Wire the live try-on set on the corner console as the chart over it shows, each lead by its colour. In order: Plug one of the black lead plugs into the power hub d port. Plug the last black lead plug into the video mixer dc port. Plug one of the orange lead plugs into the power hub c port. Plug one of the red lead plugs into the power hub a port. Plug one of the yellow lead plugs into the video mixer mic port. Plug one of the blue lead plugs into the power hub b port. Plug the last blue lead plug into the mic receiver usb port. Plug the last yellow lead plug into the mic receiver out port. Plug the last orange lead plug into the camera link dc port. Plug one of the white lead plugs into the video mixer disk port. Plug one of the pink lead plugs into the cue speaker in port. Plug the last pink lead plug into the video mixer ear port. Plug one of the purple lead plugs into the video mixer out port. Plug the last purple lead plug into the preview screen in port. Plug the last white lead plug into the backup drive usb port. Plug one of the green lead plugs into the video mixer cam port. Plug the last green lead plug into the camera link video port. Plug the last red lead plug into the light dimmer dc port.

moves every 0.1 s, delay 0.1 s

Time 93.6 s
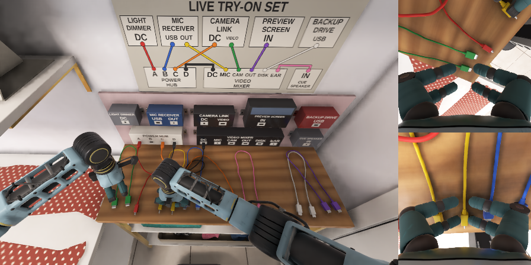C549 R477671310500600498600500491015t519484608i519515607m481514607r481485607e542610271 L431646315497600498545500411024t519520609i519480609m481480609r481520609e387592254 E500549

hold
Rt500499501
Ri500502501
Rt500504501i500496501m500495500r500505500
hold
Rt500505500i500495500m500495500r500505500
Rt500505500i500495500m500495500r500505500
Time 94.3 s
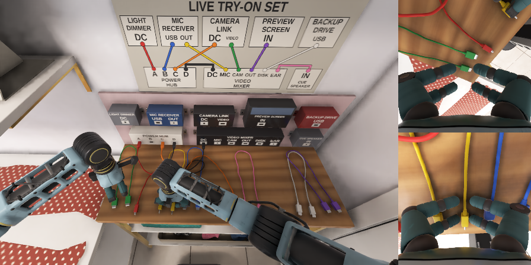C549 R477671310500600498600500491012t519486609i519514609m481514609r481485609e542610271 L431646315497600498545500411024t519520609i519480609m481480609r481520609e387592255 E500549

Rt500505500i500495500m500500499r500500499
Rt500505500i500495500m500501500r500499500
Rt500505500i500495500
Rt500505500i500495500
Rt500505500i500495500
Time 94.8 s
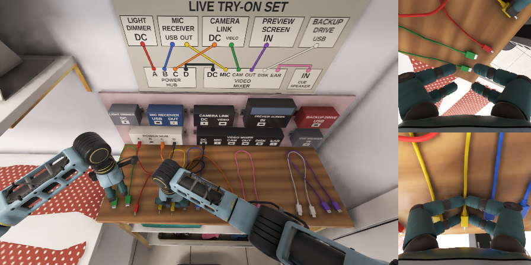C549 R477671310500600498600500491000t519493609i519508609m481514609r481486609e542610271 L431646315497600498545500411024t519520609i519480609m481480609r481520609e387592255 E500549

Rt500502499i500498499m500498499r500502499
R502502499499500500500t500505495i500491493m500491494r500509494
Rt500509492i500486488m500485490r500515490
R501501499t500511491i500484486m500484488r500516488
R501499499t500510492
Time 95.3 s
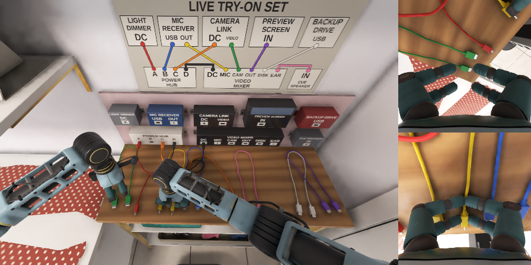C549 R477671310500600498600500491000t519494609i519507609m481512608r481488608e542610271 L431646315497600498545500411024t519520609i519480609m481480609r481520609e387592255 E500549

R501496499i500485488m500486489r500514489
R501492499
R501489499
R501485499
R501483499
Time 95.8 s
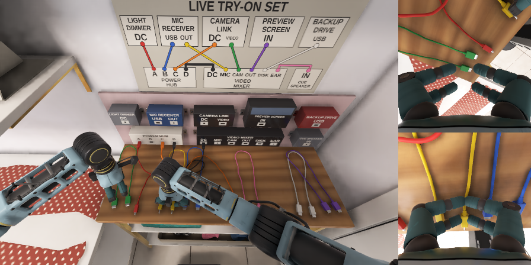C549 R477669310500600498600500491000t519495609i519507609m481511608r481488608e543610271 L431646315497600498545500411024t519520609i519480609m481480609r481520609e387592254 E500549

R501486499
hold
hold
hold
hold
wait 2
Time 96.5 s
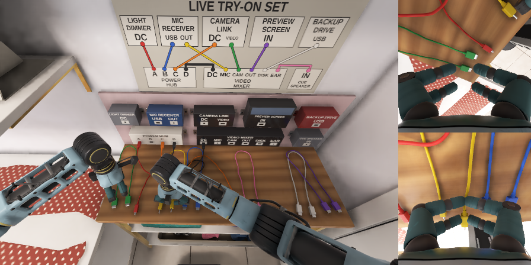C549 R477665310500600498600500491000t519495609i519507609m481511608r481488608e543609271 L431646315497600498545500411024t519520609i519480609m481480609r481520609e387592254 E500549

R502499499
hold
hold
R502500499
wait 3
R504495503500493500500
R507491508500484500500
R511487513500474500500
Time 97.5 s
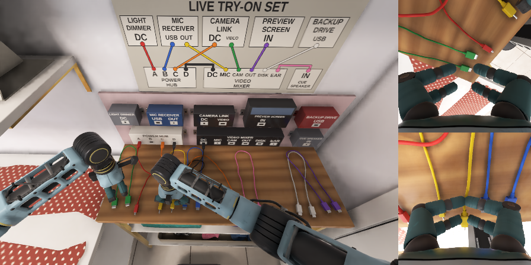C549 R478665310500600497600500492000t519495609i519507609m481511608r481488608e544609271 L431646315497600498545500411024t519520609i519480609m481480609r481520609e387592254 E500549

R514485515500467500500e512489519
R515484515500463500500e514488520
R516484513500462500500e515487519
R516486511500461500500
R517488510500461500500
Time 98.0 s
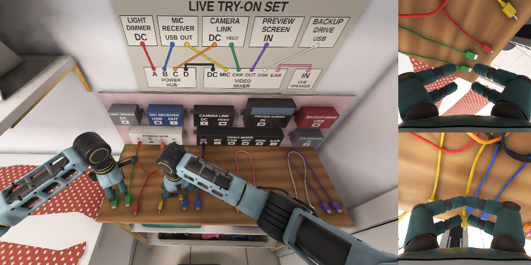C549 R483659316501600498593500536000t519495609i519507609m481511608r481488608e548606278 L431646315497600498545500411024t519520609i519480609m481480609r481520609e387592254 E500549

R518490508499460500500
R518490507499460499500
R519491506500460499500
R520492505500460499500
R520493504500460500500
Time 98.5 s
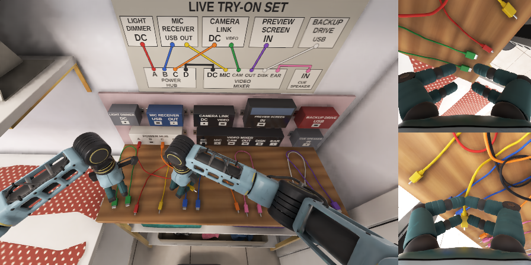C549 R490655319503600498559500581000t519495609i519507609m481511608r481488608e555602283 L431646315497600498545500411024t519520609i519480609m481480609r481520609e387592254 E500549

R521494504499460500500
R522495504500461500500e522489510
R523496503500461499500
R524496503500460499500
R524497504499460499500
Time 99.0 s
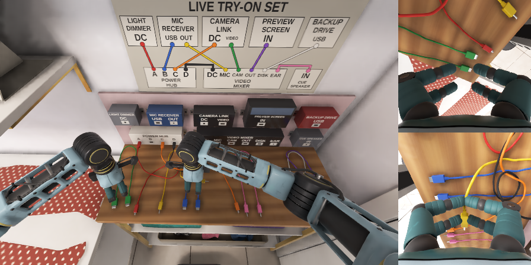C549 R498652321503600501505499600000t519495609i519507609m481511608r481488608e565598286 L431646315497600498545500411024t519520609i519480609m481480609r481520609e387592254 E500549

R524497505499460499500
R525497506500460499500
R525498508500460500500
R525498510500461500500
R523499513500461500500
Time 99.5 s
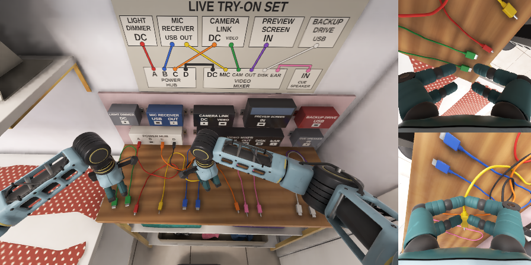C549 R508651324503600503449500586000t519495609i519507609m481511608r481488608e575594288 L431646315497600498545500411024t519520609i519480609m481480609r481520609e387592254 E500549

R522499516500461499500
R520500520500460499500
R518500522500460499500
R515500525500461500500
R513500528500463500500
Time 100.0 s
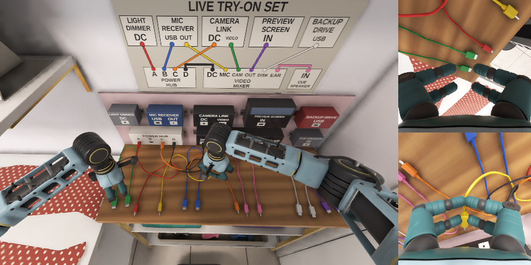C549 R517651331502600504411500545000t519495609i519507609m481511608r481488608e581589289 L431646315497600498545500411024t519520609i519480609m481480609r481520609e387592254 E500549

R511500530501469500500
R508500530501476500500
R505500525501485500500e490491508
R503500518
R501500510
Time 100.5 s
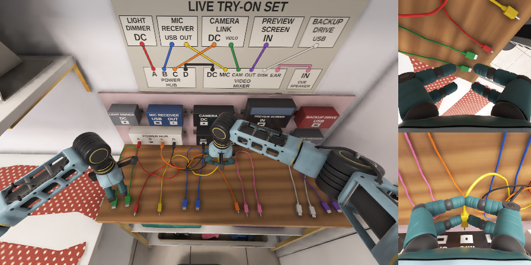C549 R521652343500600504400500505000t519495609i519506609m481511608r481488608e579585292 L431646315497600498545500411024t519520609i519480609m481480609r481520609e387592254 E500549

hold
R501499501
hold
hold
hold
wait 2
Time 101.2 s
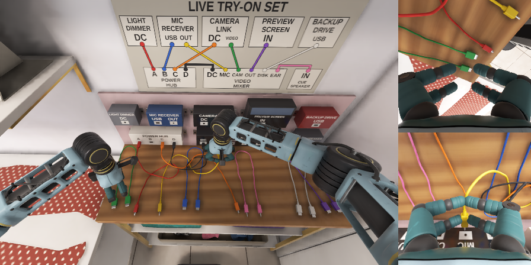C549 R521652346500600505400500503000t519495609i519506609m481511608r481488608e577584293 L431646315497600498545500411024t519520609i519480609m481480609r481520609e387592254 E500549

R501500502
R500500505501499500500
R500500508
R500500508501499500500
R500500507
R501499506
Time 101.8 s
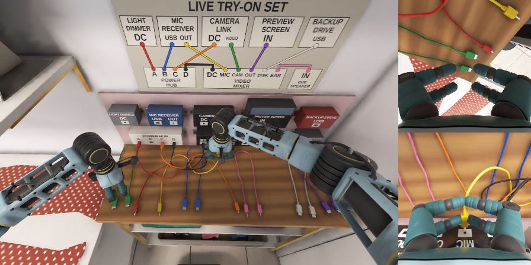C549 R521652349500600505400500502000t519495609i519506608m481511608r481488608e576584293 L431646315497600498545500411024t519520609i519480609m481480609r481520609e387592254 E500549

R501499505
R501499504
R500499503
R501499503
hold
